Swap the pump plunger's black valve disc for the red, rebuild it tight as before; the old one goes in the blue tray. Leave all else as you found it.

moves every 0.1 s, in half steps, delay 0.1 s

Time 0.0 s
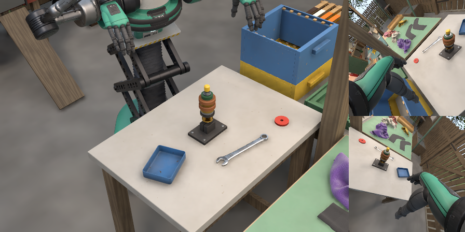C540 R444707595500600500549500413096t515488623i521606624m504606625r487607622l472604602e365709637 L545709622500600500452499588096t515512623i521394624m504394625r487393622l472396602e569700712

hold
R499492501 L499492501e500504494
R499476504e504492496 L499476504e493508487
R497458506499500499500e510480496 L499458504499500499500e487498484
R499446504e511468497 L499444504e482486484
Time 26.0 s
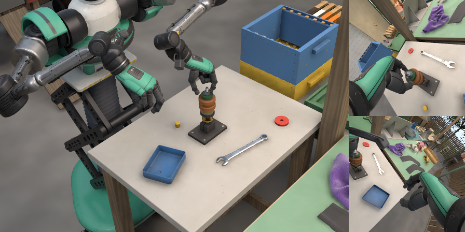C540 R467709511501600500594499466032t515523625i524570625m506570625r490540566l478539560e367699517 L508738564500600500402500483015t515473624i515430626m506457574r490460566l479461559e521682635

L538498468i500501500e486472489
L507500448e479492462
L481500449e475496455
L462500479t508492499e476480470
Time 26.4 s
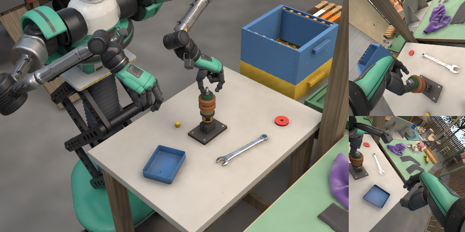C540 R466708512501600500594499466032t515523625i524570625m506570625r490540566l478539560e367699517 L513737561499600500402499483019t509479625i516434625m506457574r490460566l478461560e519676635

L455498517t502497500e487474496
L473496546t500499500e505480525
L502500557
L531502540t499501500i499508499
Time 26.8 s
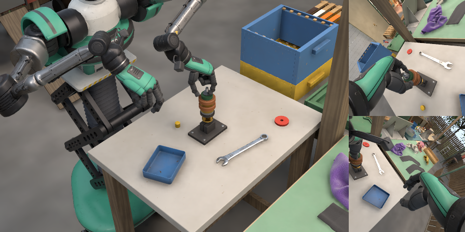C540 R466709511501600500594499466032t515523625i524570625m506570625r490540566l478539560e367699517 L507737561500600499402500482015t516472624i517427627m506457574r490460566l478461560e516672633

L548498503i499506499
L536500468i499501499
L510500448i499500500
L481500452t506495500i500499500
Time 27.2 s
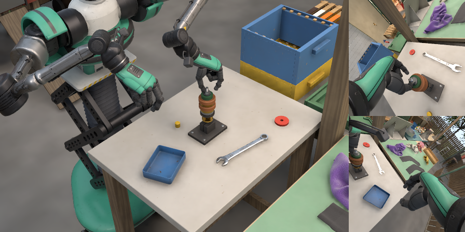C540 R466708512501600500594499466032t515523625i524570625m506570625r490540566l478539560e367699517 L514737563499600500402499482017t510478624i515435625m506457574r490460566l478461560e519673637

L459500476t506492499
L457500517t502497500e496492499
L473498549t500499500e508486526
L507500555t499501500
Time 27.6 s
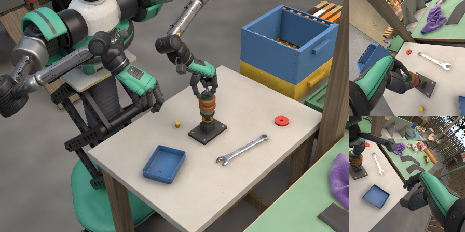C540 R466709511501600500594499466032t515523625i524570625m506570625r490540566l478539560e367699517 L508737558500600500402500482012t516472624i516433626m506457574r490460566l478461560e516673631

L531502543i499508499
L542498503
L537498466i500501500
L509502449
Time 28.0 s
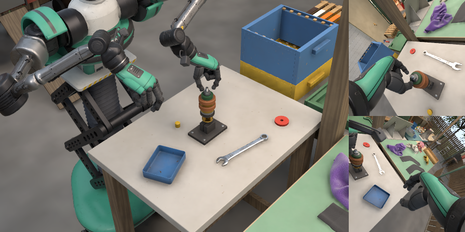C540 R466708512501600500594499466032t515523625i524570625m506570625r490540566l478539560e367699517 L512737565500600500402500482012t515473624i515434625m506457574r490460566l478461560e519673638

L481500449t506494500
L461500480t507491500e480494469
L455500517t502497500
L476498547
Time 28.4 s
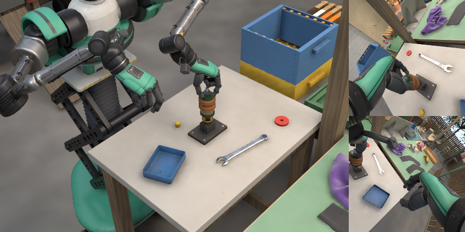C540 R466709511501600500594499466032t515523625i524570625m506570625r490540566l478539560e367699517 L510738557500600501402500482012t515473624i515434625m506457574r490460566l478461560e515673631

L505498557t499501500
L529500538i499508499
L547500505i499505499
L536500468i500501500
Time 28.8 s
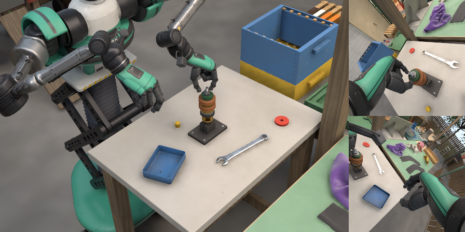C540 R466708511501600500594499466032t515523625i524570625m506570625r490540566l478539560e367699517 L510737566500600500402500483012t515472624i515433626m506457574r490460566l478461560e519672638

L512500446
L481500452i500499500e476498456
L458502477t507492499
L456500518t502498500
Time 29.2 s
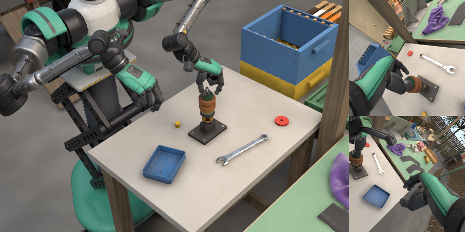C540 R466708511501600500594499466032t515523625i524570625m506570625r490540566l478539560e367699517 L512737558499600500402499482014t514474625i515434626m506457574r490460566l478461560e516674632

L473496546
L505498554t499501500
L529500541i499508499
L544500502i500505499
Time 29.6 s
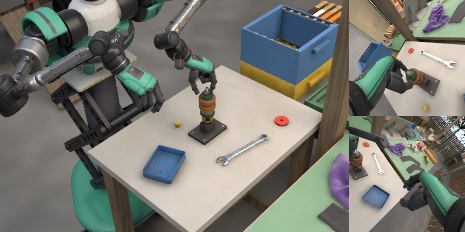C540 R467709511501600500594499466032t515523625i524570625m506570625r490540566l478539560e368699517 L508737564500600500402500482014t516473625i515430626m506457574r490460566l478461560e518673636

L540500466i500502500e494502486
L509500449i499500500e480496463
L481498449t507494500i500499500e478500457
L461500480t507491499e483498472
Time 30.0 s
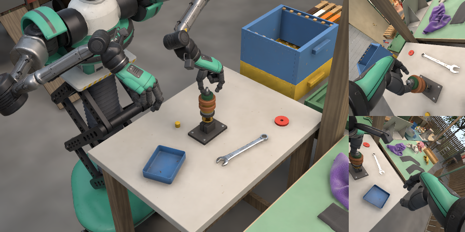C540 R466708511501600500594499466032t515523625i524570625m506570625r490540566l478539560e367699517 L514737560499600500402499483019t510480625i515434625m506457574r490460566l478461560e517673635

L455500517t502497500
L476498547
L505498557t499501500
L531500540i499508499
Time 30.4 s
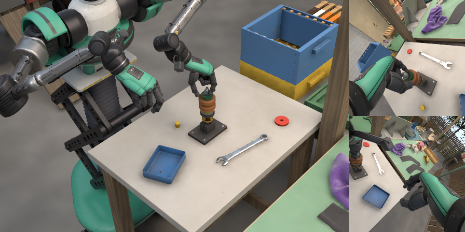C540 R466709511501600500594499466032t515523625i524570625m506570625r490540566l478539560e367699517 L507737561500600500402500483015t516472624i516427626m506457574r490460566l478461560e516672633

L547498505
L536500468i500502500
L512500449
L492500469t506495500i499499500
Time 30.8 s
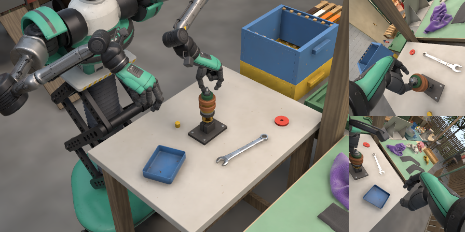C540 R466708512501600500594499466032t515523625i524570625m506570625r490540566l478539560e367699517 L514737564499600500402499482017t509477624i516434625m506457574r490460566l478461560e519673637

L480500503t507492500
L480500517
L489496511t500499500
Lt499501500
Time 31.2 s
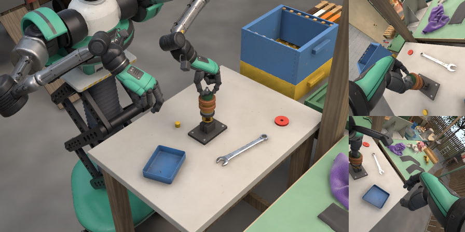C540 R466709511501600500594499466032t515523625i524570625m506570625r490540566l478539560e367699517 L511737561500600500402500482012t516472625i515433625m506457574r490460566l478461560e518674634

hold
hold
hold
L492502486e490496484
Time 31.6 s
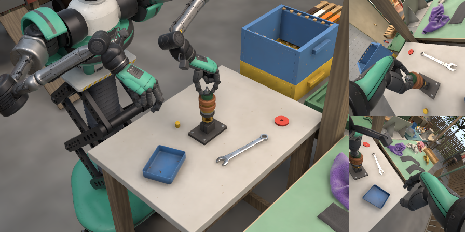C540 R466708511501600500594499466032t515523625i524570625m506570625r490540566l478539560e367699517 L510737561500600500402500482013t515473625i515433625m506457574r490460566l478461560e518673634

L482502476e482496470
L476500498
L480500531
L501500547i500504499
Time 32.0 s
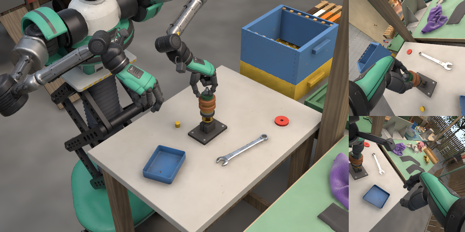C540 R466709511501600500594499466032t515523625i524570625m506570625r490540566l478539560e367699517 L508738559500600500402500482015t515473625i515430626m506457574r490460566l478461560e516673631

L521502547i500508499
L537498517i500508499
L540498483i500502500
L521502456
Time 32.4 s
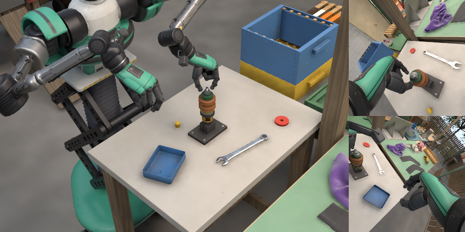C540 R466708512501600500594499466032t515523625i524570625m506570625r490540566l478539560e367699517 L511737566500600500402500482013t515473625i515434625m506457574r490460566l478461560e519673638

L498502449i500499500e480500460
L475498463t509494500i500499500e479494465
L459498490
L462498524t501498500
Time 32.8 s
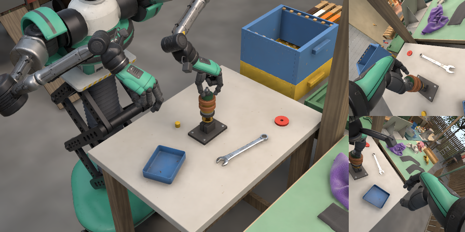C540 R466708511501600500594499466032t515523625i524570625m506570625r490540566l478539560e367699517 L511738558499600500402500482013t514474625i515434625m506457574r490460566l478461560e516673632

L480498545t499500500
L507500550
L527500538i499508499
L538498504
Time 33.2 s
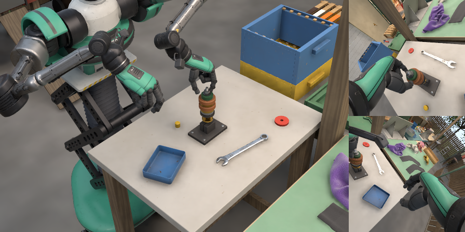C540 R467709511501600500594499466032t515523625i524570625m506570625r490540566l478539560e367699517 L508738564500600500402500482014t515473625i515431626m506457574r490460566l478461560e518673636

L538500473i500501500
L514502455e485500467
L490500450
L470498470t509493499
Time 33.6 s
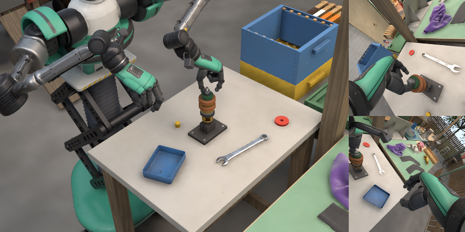C540 R466708511501600500594499466032t515523625i524570625m506570625r490540566l478539560e367699517 L514737562499600501402499483018t508479625i515434626m506457574r490460566l478461560e518674636

L458500500t504496499
L466498531t501499500
L486498548
L511500548t499501500
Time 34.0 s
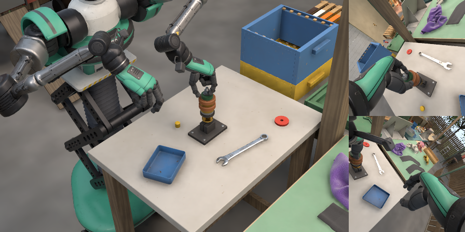C540 R466709511501600500594499466032t515523625i524570625m506570625r490540566l478539560e367699517 L507737559500600500402500482014t516472624i516429626m506457574r490460566l478461560e516673632

L532498530i499508498
L541498496t499500500e503498509
L534500466i500501500
L507500453
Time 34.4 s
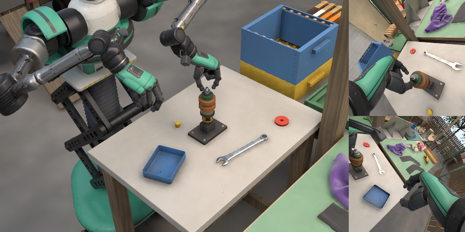C540 R466708511501600500594499466032t515523625i524570625m506570625r490540566l478539560e367699517 L513737565500600500402500482012t515473624i515435625m506457574r490460566l478461560e519673638

L482500453t506495500
L465500479t508492499
L458500508t503497500
L471498537t500499500
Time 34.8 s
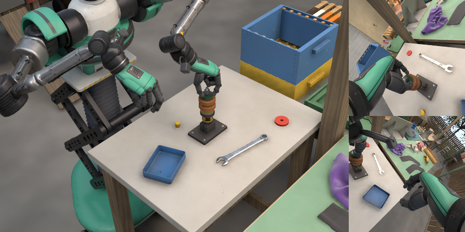C540 R466709511501600500594499466032t515523625i524570625m506570625r490540566l478539560e367699517 L510737557500600500402500482012t515473625i515434626m506457574r490460566l478461560e516674631

L491498548t499501500
L508500528e508492523
L520498494i500507499
L517498483
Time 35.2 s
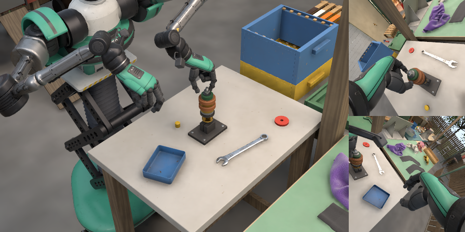C540 R467708511501600500594499466032t515523625i524570625m506570625r490540566l478539560e368699517 L508737564500600500402500482013t515472624i515432626m506457574r490460566l478461560e518673636

L510502490i500501500
Li500499500
hold
L499498501
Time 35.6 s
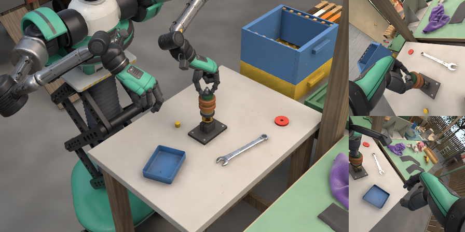C540 R466709511501600500594499466032t515523625i524570625m506570625r490540566l478539560e367699517 L510737562500600500402500482012t515473624i515434626m506457574r490460566l478461560e517673635

hold
L497498497
L492500483
L485500476
